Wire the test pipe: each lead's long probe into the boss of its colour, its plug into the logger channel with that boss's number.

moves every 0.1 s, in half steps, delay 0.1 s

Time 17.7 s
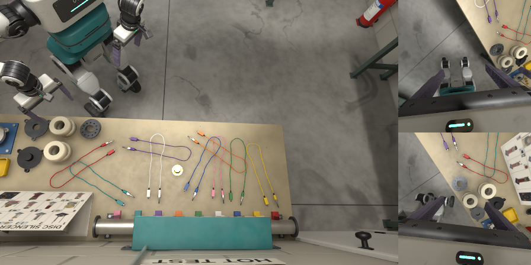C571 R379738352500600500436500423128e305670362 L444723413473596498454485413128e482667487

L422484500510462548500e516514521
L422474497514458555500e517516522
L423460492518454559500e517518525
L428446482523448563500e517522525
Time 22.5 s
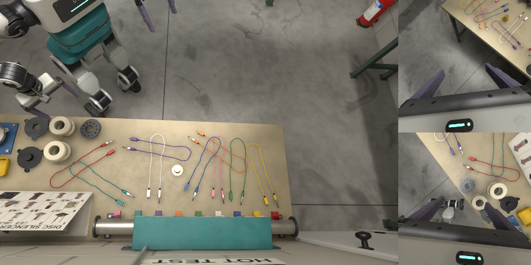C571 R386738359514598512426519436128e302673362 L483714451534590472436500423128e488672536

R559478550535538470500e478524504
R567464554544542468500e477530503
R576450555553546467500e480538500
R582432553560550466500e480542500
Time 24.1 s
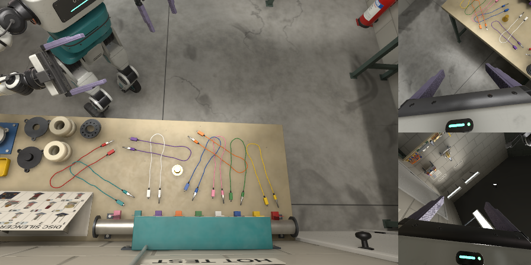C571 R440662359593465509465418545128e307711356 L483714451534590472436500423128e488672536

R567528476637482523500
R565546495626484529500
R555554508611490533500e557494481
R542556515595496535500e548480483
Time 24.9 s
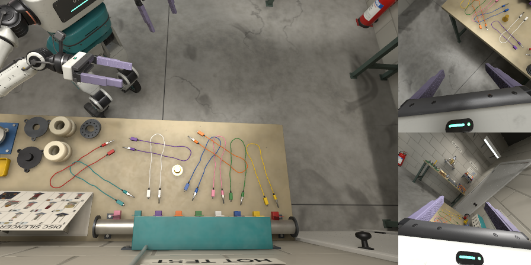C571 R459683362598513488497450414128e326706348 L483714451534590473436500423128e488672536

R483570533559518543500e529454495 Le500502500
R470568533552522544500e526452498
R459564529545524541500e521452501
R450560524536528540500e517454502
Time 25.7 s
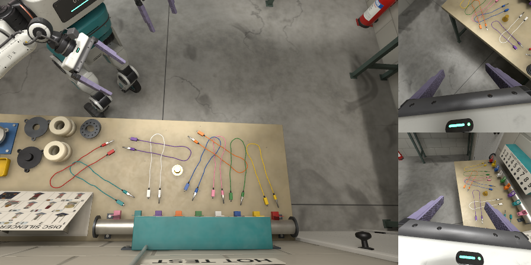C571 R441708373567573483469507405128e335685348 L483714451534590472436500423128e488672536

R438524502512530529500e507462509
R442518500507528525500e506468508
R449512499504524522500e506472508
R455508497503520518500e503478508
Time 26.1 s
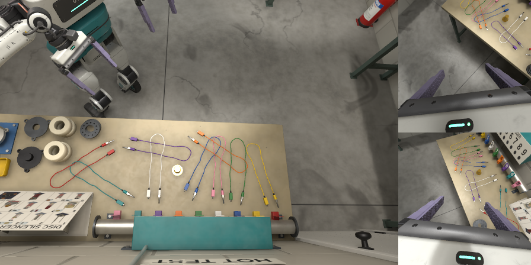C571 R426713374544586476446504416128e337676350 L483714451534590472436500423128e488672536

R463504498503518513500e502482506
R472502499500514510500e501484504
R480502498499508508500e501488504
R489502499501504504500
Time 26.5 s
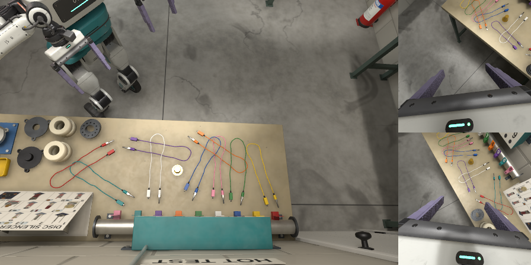C571 R420714374534590472437500422128e337672351 L483714451534590472436500423128e488672536

hold
hold
hold
B503500503
B510500511
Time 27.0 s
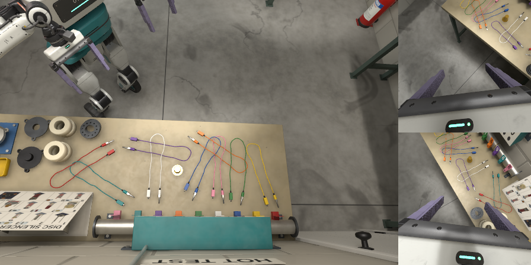C571 R419714374534590473437500423128e337672351 L483714451534590472436500423128e488672536

B520500521
L504502499 B530501531
R504502499 B539502541
B547502549
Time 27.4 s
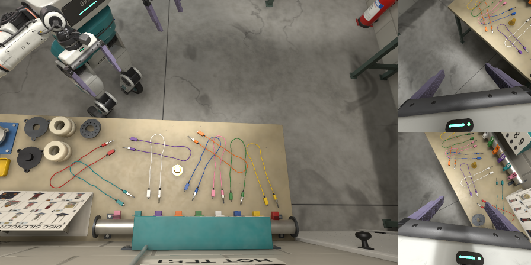C571 R439714371536590476444501417128e359673341 L495714454537590476444500417128e493672539

B554502556
R504500499 L503502500 B559503562
L501502502 B563504567
B566505570
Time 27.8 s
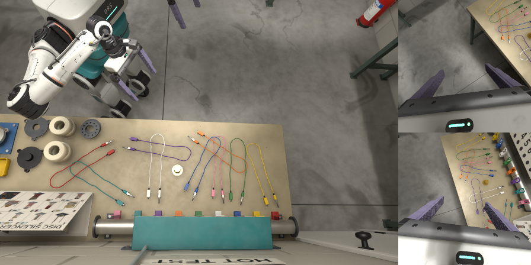C571 R474714371540590482458501409128e393672330 L515714461540590482458500409128e498672545

B567505571
B566504570
B564504569
R498500501 B561504565
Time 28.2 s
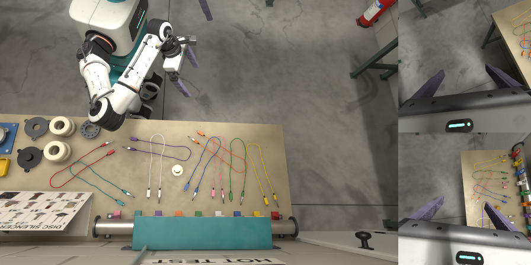C571 R519714380542590491479500402128e449672323 L540714477543590491478500402128e506673555

B557504560
B551503554
B544502546
B535501537
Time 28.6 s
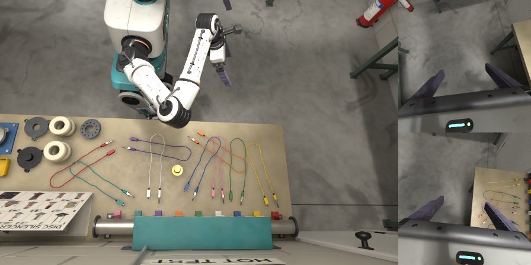C571 R558714396543590499498500400128e507672328 L560714496544590499498500400128e511673566

R496498498 L499498498 B526500528
B516500518
B507500508
B502500498
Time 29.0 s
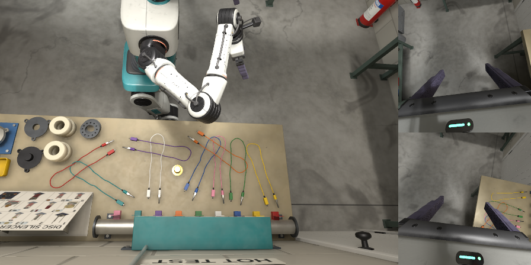C571 R569714402543590502504500400128e522672331 L565714502543590502504500400128e512672570

B501500491
R500500497 B502500484
B505500478
L502500499 B507500471
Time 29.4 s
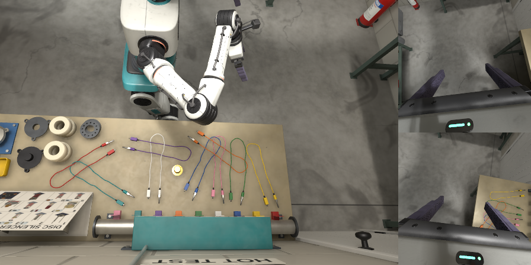C571 R567714397543590500500500400128e517673328 L568714498544590500499500400128e518672567

B507500465
L500500497 B508500459
R499500498 L499500498 B509499454
B511499448
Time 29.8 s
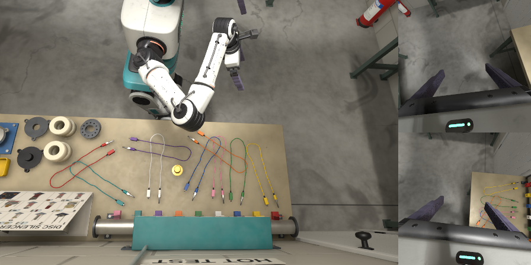C571 R564714387543590496489500401128e509673324 L575714486543590495489500401128e531672562

B512499443
L502500499 B512500438
B513499434
R497500500 L499500498 B514499430
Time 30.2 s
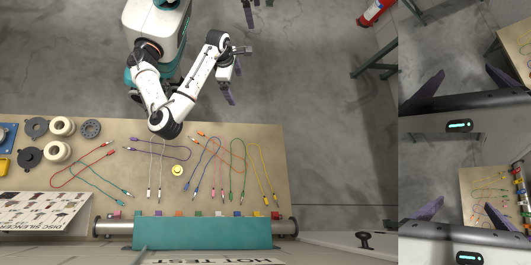C571 R557714369542590488472500404128e492673317 L586714464542590488471500404128e555672548

R499500498500502500500 B514499426
B515499423
B516499421
B516499420
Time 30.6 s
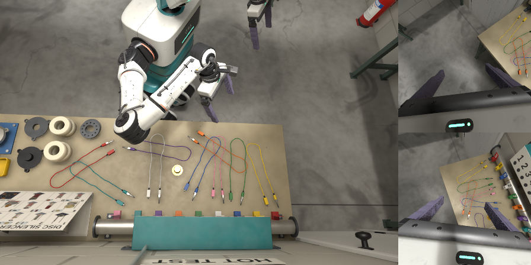C571 R540714346537590477447500415128e462673313 L593714431537590477447500415128e587672516

B516499419
B516499417
B516499417
B516498417
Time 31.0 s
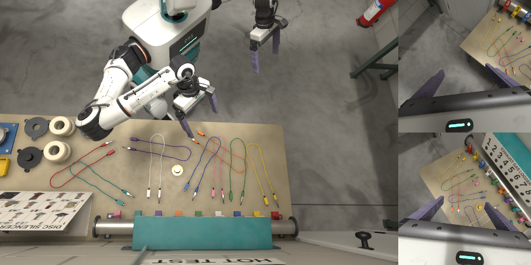C571 R519714329530590469427501431128e435673317 L592714397530590469428500431128e608672481

B516498418
B516499419
B516499422
R500500500 B515499424
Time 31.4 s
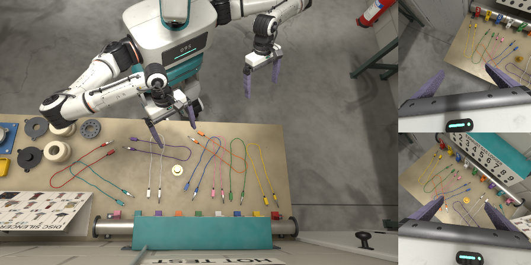C571 R495714317522590462413501452128e410673327 L582714366522590462413500451128e618672443

B514499427
B514499430
B513499434
B512499438
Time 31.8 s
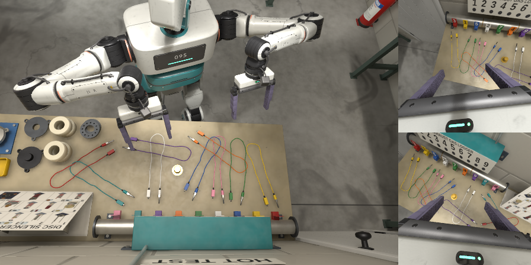C571 R474714313514590459405501469128e395673337 L570714344514590459405500469128e620672417

B511500443
R501500502 B510500448
B509500454
L501500502 B508500460
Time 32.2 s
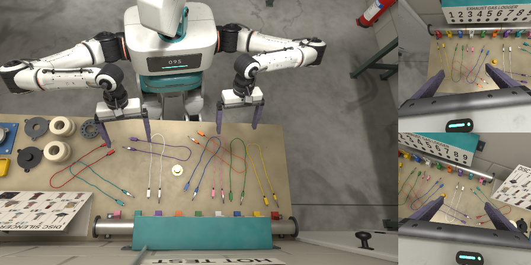C571 R455714313506590457401501488128e379673353 L554714325506590457401500487128e616672384

B507500466
B506499472
B504499478
B503500484
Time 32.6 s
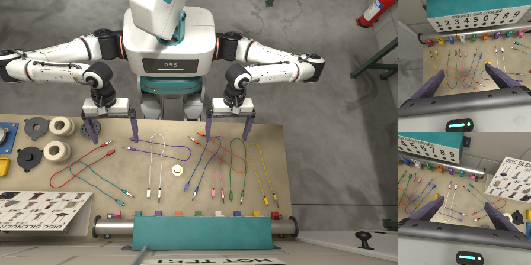C571 R446714314502590457400500496128e375673360 L546714318502590456400500495128e613672372

R503500500 L503498500 B502500491
L503500500
R502500499
hold
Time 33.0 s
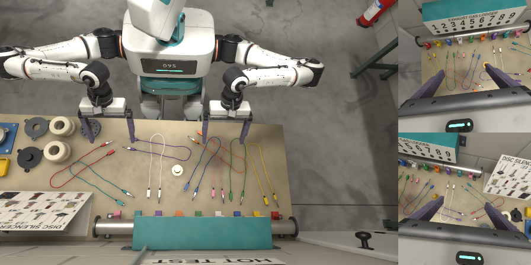C571 R444714314501590457400500498128e373672362 L543714316501590456400500498128e612672368

hold
R500500500500498500500
hold
hold
L509522488500500500460
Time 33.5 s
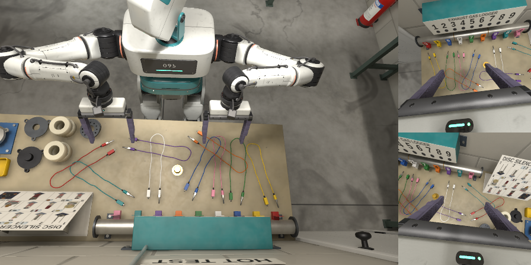C571 R444714314502590457400500497128e373673362 L543714316501590456400500498128e612672368

L518548478500500500460
L525572468500502500460
L532584460500502500460
L535590457500500500460
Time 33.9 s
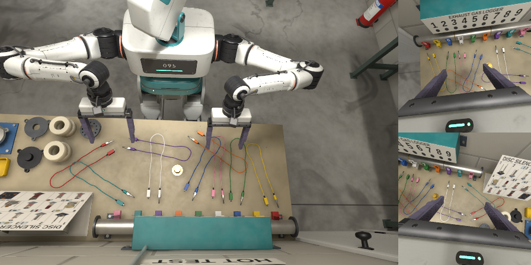C571 R444714314502590457400500497128e373673362 L548726311501590457400500499091e615681369

L535592457500500500460
L535592457500502500466e513536510
L536592455e513532510
L536592455e509534505
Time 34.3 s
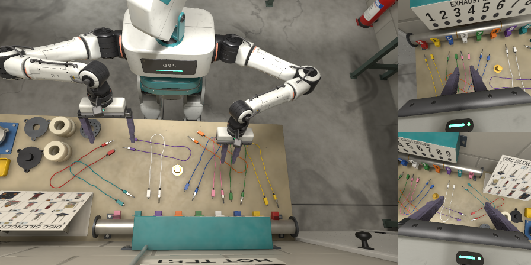C571 R444714314502590457400500497128e373673362 L554744302501590457400500499029e618688370

L534592456e506534501
L534592456500502500500e498530494
L534592456
L534588456
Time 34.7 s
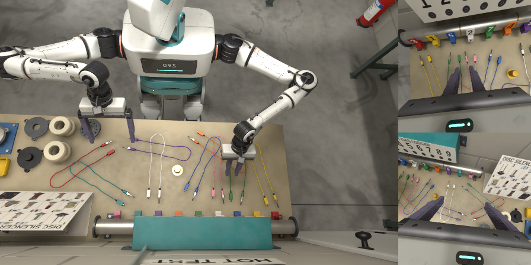C571 R444714314502590457400500497128e373673362 L562765293500591458400500500029e618695370

L531584458
L523570462
L511552466
L503534475
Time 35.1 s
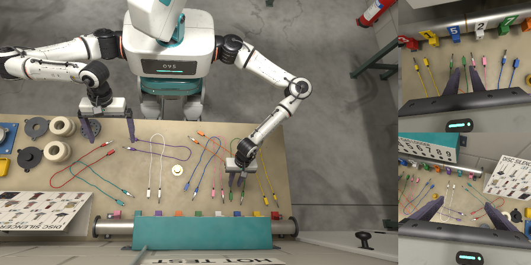C571 R444714314502590457400500497128e373673362 L569784283500591458400500500029e615703365

L499520483
L500510487
L499506493
L498504497
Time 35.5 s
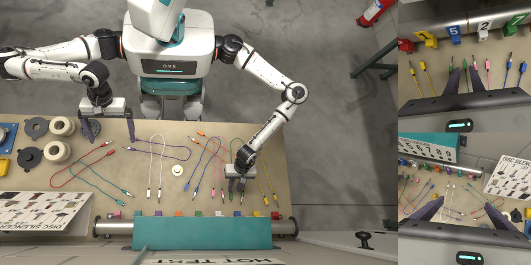C571 R444714314502590457400500497128e373673362 L569788279500590457400500500029e614704363

hold
hold
hold
L501520489
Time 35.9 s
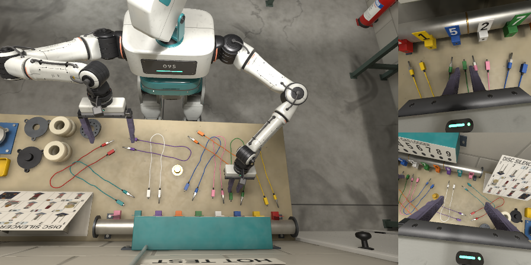C571 R444714314502590457400500497128e373673362 L569789279500590457400500500029e614705363

L501542479
L499556476
L497560477
L499550483
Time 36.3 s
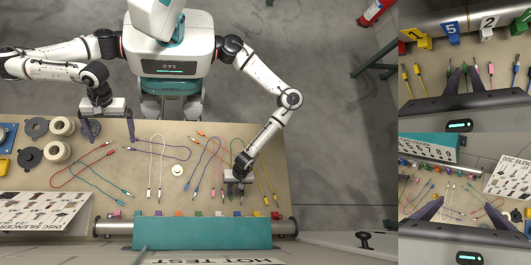C571 R444714314502590457400500497128e373673362 L569800274500591458400500500029e609710358

L501536492
L500518497
hold
L500510500501500502471
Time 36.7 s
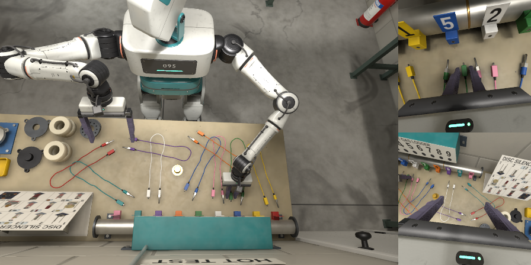C571 R443714314502590456400500497128e373673362 L569804273500590457400500500029e608712357

hold
hold
hold
hold
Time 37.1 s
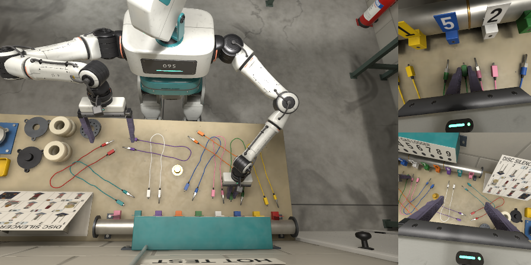C571 R443714314502590456400500497128e373673362 L569804273500590457400500500015e608712357

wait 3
L498504501
L498498501
hold
hold
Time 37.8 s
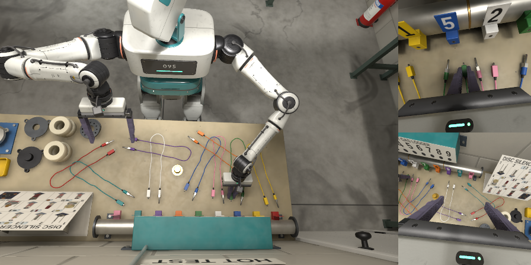C571 R444714314502590457400500497128e373673362 L569804273500590457400500500015e608712358

hold
hold
L500498500500500500514
hold
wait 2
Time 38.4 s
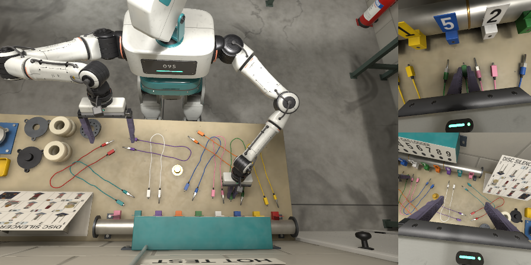C571 R444714314502590457400500497128e373673362 L569803273499590457400499500015e608712358

hold
hold
hold
hold
L500496500
